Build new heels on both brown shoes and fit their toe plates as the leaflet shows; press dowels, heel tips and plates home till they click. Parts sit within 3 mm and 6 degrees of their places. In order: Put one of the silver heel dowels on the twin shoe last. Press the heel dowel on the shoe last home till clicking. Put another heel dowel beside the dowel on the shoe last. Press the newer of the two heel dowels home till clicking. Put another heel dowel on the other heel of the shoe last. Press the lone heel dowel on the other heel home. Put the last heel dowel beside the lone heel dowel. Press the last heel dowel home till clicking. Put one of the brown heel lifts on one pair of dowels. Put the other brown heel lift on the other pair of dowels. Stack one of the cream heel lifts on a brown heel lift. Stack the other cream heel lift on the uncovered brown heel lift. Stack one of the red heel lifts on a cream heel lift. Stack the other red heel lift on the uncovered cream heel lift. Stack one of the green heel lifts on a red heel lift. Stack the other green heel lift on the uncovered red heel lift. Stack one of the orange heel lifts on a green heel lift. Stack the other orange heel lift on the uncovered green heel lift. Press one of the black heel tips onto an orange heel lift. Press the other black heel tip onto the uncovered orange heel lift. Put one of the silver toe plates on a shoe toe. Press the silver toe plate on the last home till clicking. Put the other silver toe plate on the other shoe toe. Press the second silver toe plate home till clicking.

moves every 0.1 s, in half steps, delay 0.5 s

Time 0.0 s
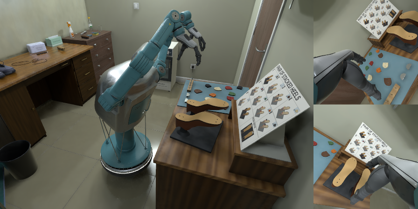C534 R546588484500600500582500443096t515488623i521606624m504606625e485581454 L572598574500600500418500557096t515512623i521394624m504394625e519601624

hold
Lm500502500
Li498500500m500519499
Li496500500m500544485
Li495500500m501556462
Li496500500m502543456
Lm502520467
Lm501505486
Lm500502493
Lm500500495
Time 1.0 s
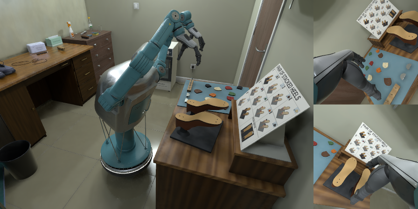C534 R546588484500600500582500443096t515488623i521606624m504606625e485581454 L572598574500600500418500557087t515512623i519395624m504426619e519601624

R498496502 L500496500
R498486502e495488505 L498486502e506492503
R495472503e493476507 L495474503e509482508
R495460503498500498500e492464511 L495462503498500498500e504468511
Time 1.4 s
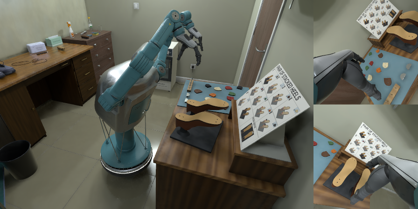C534 R546588484500600500582500443096t515488623i521606624m504606625e485581454 L572598574500600500418500557072t515512623i516395624m506456579e519601624

R495450503e491462517 L495452503e501456506
R498442502e491460527 L498442502e498446502
R500448500e492460523 L500448500e498446502
R500456500e493462517 L500456500e495450505
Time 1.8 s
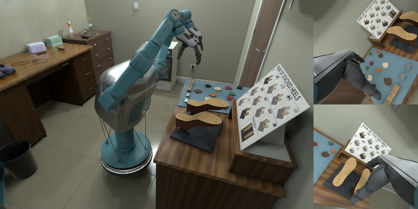C534 R546586484500600500582500443096t515488623i521606624m504606625e484580454 L572596574500600500418500557072t515512623i516395624m506456574e520600624

R500458500e494464513 L500460500e495454505
R500456500e493464517 L500456500e495452505
R500456502e493464517 L500454500e495452505
R502456500e493464517 L500456500e495450505
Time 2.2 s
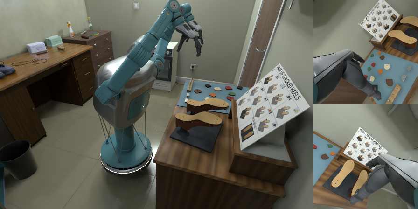C534 R544575485501600499582499443096t515488623i521606624m504606625e482573458 L571585575501600500418501557072t515512623i516395624m506456574e520592625

R502456498e493462517 L500456500e495450505
R502458498e493464515 L500458500e495450505
R500456498e494464519 L502456498e495450503
R502458500e494464519 L502458498e495452503
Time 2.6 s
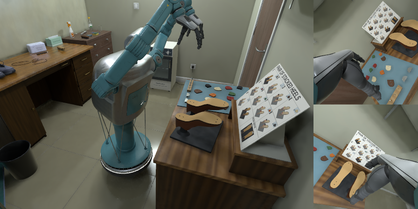C534 R544566485501600499582499443096t515488623i521606624m504606625e481565462 L571576575501600500418501557072t515512623i516395624m506456574e519581626

R502458500e492464521 L502458498e495450503
R502460498500500500500e492464521 L502458498e497452504
R502462498e494464521 L502460498500500500500e498454502
R505466497e497468516 L502466498e499458504
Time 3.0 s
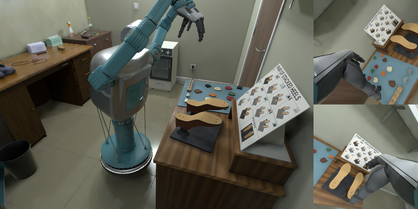C534 R545557484501600499582499443096t515488623i521606624m504606625e479557466 L571567575500600500418500557072t515512623i516395624m506456574e518570627

R504474499500500500500e504474501 L504474499e501464508
R505486497e507488497 L504486499500500500500e505478505
R503498496 L503498496e506494501
hold
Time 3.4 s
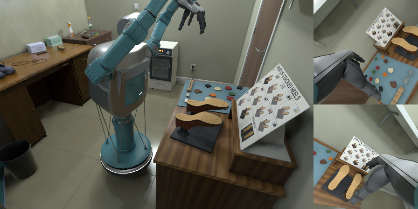C534 R545548484500600500582499443096t515488623i521606624m504606625e478549470 L571558574500600500418500557072t515512623i516395624m506456574e517560627

L500498500500500500500
R498496502500500500500
hold
R498498498 L500502500t500497501i500508502
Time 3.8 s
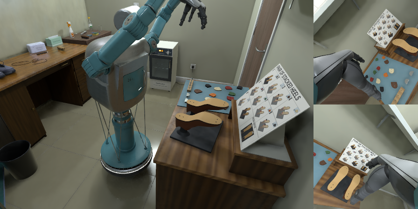C534 R546544484500600500582500443096t515488623i521606624m504606625e478544472 L572553574500600500418500557072t515512623i516395624m506456574e517553629

R486502477e491492452 L501510504500502500500t500492501i500513501
R472510452502500502500e484492410 L502520511500504500500t500489501i500516498
R461516434e477496392 L504526513500504500500t500489501i500512494
R450522418503500505500e461498381 L506544521500508500500t500490498i500511486
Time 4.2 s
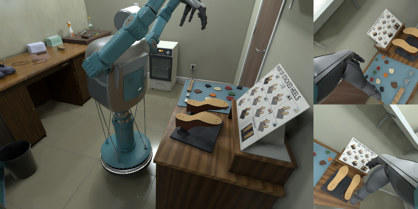C534 R546544484500600500582500443096t515488623i521606624m504606625e479545472 L572553574500600500418500557072t515512623i516395624m506456574e518553628

R439532401503498507500e439498369 L508562534500512502500t500489492i501511485
R428542385502498509500e411498366 L511572539498516502500t500488485i501510488
R424548384503500507500e405508377 L510572536498516500500t500489484i501510495
R441540414503500507500e430516414 L508554524500514500500t501490489i501510499
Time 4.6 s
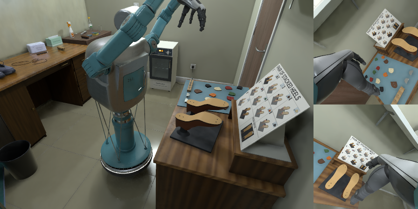C534 R542545477500600500582500443096t515488623i521606624m504606625e477544463 L572556575500600500419500559055t515503624i516410624m506456574e518555630

R466528451 L506530513502508500500t501488494i501512500
R481518472 L502520511502504500500t501490498i501507500
R482514476502500502500 L501518508502504500500t501489499i500505500e532536479
R482516474 L503516505502506500500i500503500
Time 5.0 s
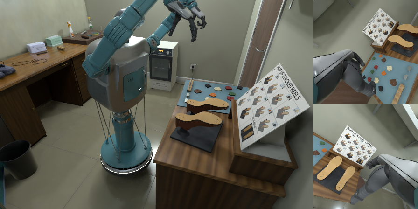C534 R529553457496600501583504444096t515488623i521606624m504606625e465543436 L574569582500600498424501565033t516488615i517424608m506456574e524571634

R480516474 L501516508t501494500
R480514476500500502500e478506478 L500516510500504500500t500502500i501503499e488510512
R482516476 L500516510500504502500t500497498i502509496m500500498e483508513
R482516476502500502500 L502518509500506500500t500499500i500501500m500500501e488510510
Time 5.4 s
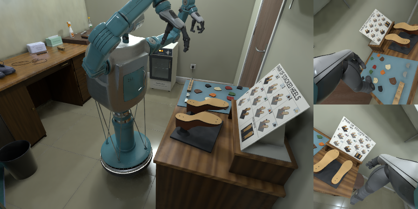C534 R521558446494600502582506444096t515488623i521606624m504606625e454547423 L575576585500600498429502570015t517476606i518436608m506457574e537589630

R469534458501500504500 L506532513500508500500t500497500m500500501e495530503
R442566426503498507500 L510550524498514500500m500500501e491550504
R418596404503498507500 L508566534498520500500e487564504
R407616400502500509500 L507574538498524500500e481564505
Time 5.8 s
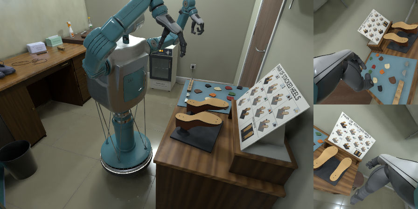C534 R517562441492600503582508444096t515488623i521606624m504606625e450550418 L575578586500600498431501572008t517471606i518439607m506457574e538593629

R407628408502500511500 L510574536498526500500e477556506
R407640420504498511500 L512576537498526500500e472548507
R407650430504498511500 L512574537498526500500e468538510
R407660440504498511500 L510574536498526500500e465526514
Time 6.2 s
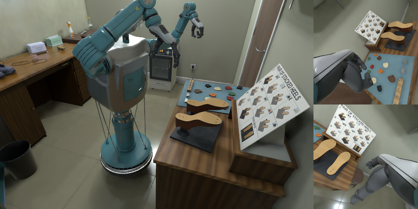C534 R508572430490599504583511445096t515488623i521606624m504606625e442556410 L577587590500600497437502577005t517468606i518439608m506457574e536599631

R409668455504498511500 L510574536498526498500e465518516
R410676467504500509500 L510576536498526498500e467510516
R413680478504500509500 L510576532498526498500e469506515
R413684488504498511500 L507578528498524498500e471500515
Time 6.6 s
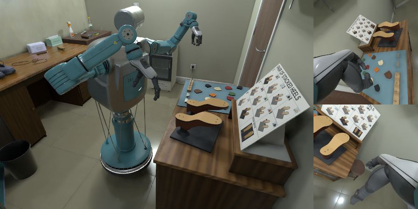C534 R488599412483598506582517446096t515488623i521606624m504606625e417576399 L579602598499600495452504588005t517468606i518439608m506457574e532611632

R414684501502498511500 L506580521498524498500e475500512
R417684511502498509500 L505582517498524498500e485504505
R419684522502500509500 L504584513498522498500
R420682528502500509500 L502584509498520498500
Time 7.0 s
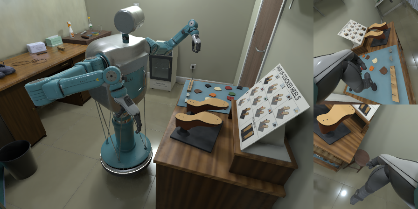C534 R469635403476597509581525447096t515488623i521606624m504606625e391591403 L581618605499600493470506595005t517468606i518439608m506457574e524616635

R422676537504498509500 L503582505500520498500
R425670543504498509500 L502582502500520498500
R426662547503498507500 L500584500498518498500
R429652552503498507500e567572480 L500584500498516498500
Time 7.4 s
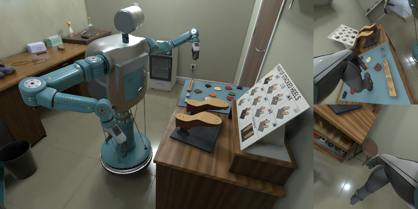C534 R451673404469594511580532449096t515488623i521606624m504606625e378595410 L582635609499600492487508599005t517468606i518439608m506457574e519616637

R433642555503498507500e567584490 L500574500498512500500e505506497
R437632556501500506500e556594504 L500554500500508500500
R437620558501500506500e541596520 L500532500
R441608556501500506500 L500512500500502498500
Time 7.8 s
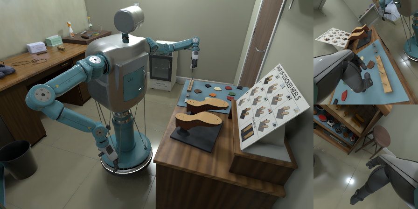C534 R435710412462592514577540451096t515488623i521606624m504606625e384601407 L582652610499600491501509600005t517468606i518439608m506457574e519620636

R447598555503500507500 L500504500
R449586554
R454574549501498504500
R460562543501498504500
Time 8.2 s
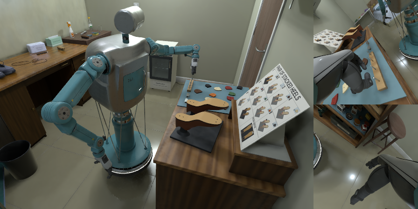C534 R420739424457589515576545452096t515488623i521606624m504606625e397618405 L582666610498599490509510599005t517468606i518439608m506457574e520622635

R472546533
R483524517500500502500
R495506503
hold
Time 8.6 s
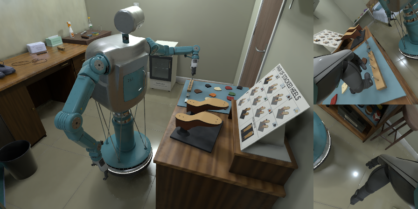C534 R409759436454587517574549453096t515488623i521606624m504606625e401636412 L582667610499600490510510599005t517468606i518439608m506457574e520622635

hold
hold
hold
hold
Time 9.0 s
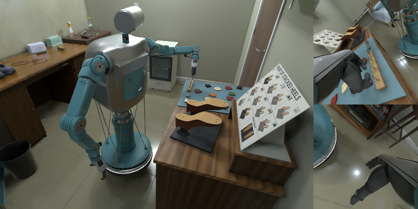C534 R403767441452586517573550454096t515488623i521606624m504606625e401645420 L582667610499600490510510599005t517468606i518439608m506457574e519622635

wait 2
L501514504
L501530506498500500500
L501540504
L500540502
L500532500
L500522500
L500512500
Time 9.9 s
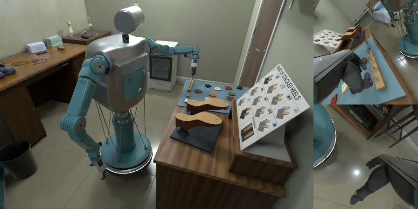C534 R403767441452586517573550454096t515488623i521606624m504606625e401645420 L582668610499600490510510599005t517468606i518439608m506457574e520622635

hold
hold
Lt500498500i500503500
Lt500495500i500505500
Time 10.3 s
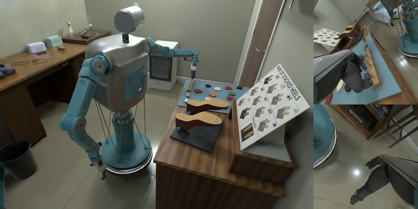C534 R403767441452586517573550454096t515488623i521606624m504606625e401645420 L583675611499599489510511599005t517468606i518439608m506457574e520624633

hold
Li500505500
Li500505500
Lt500499500i501505500
Lt500501500i500502499
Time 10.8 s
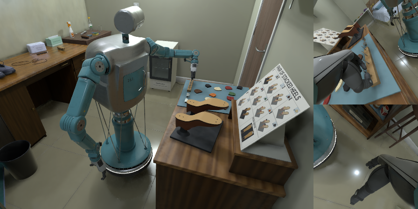C534 R403767441452586517573550454096t515488623i521606624m504606625e401645420 L583677611499599489510511599005t517468606i518440608m506457574e520625633

Lt500500499m500500499
Lm500500497
Lt501498499i501502499
Lm500500497
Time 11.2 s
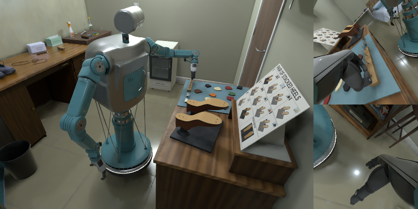C534 R403767441452586517573550454096t515488623i521606624m504606625e401645420 L583677611499599489510511599000t517463606i519445608m506457574e520625633

Lm500500497
hold
hold
L500468500
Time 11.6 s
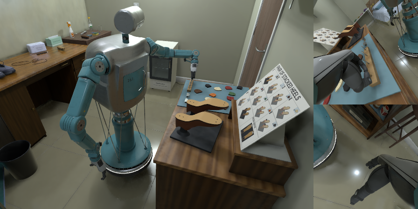C534 R403767441452586517573550454096t515488623i521606624m504606625e401645420 L583677611499599489510511599000t517464606i519447608m506457573e520625633

L500436500
L500410500
L500398500
L500390500t500498499m500499499
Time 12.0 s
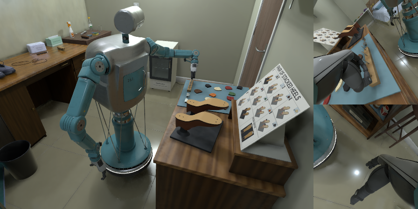C534 R403767441452586517573550454096t515488623i521606624m504606625e401645420 L583677611499599489510511599000t518463606i520447608m506457569e520625633

L500390500500500502500i500502499e513464506
L500390500m500500498e517456507
L500394500m500500498e515452507
L500408500e518458503
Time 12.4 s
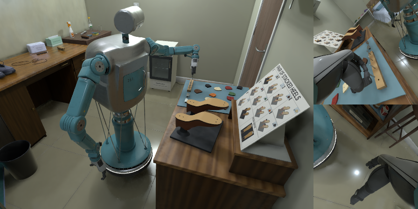C534 R403766441452586517573550454096t515488623i521606624m504606625e401645420 L583663611499599489510511599000t518463606i520447608m506457569e520622635

L500428500
L500460500
hold
Lm500500501
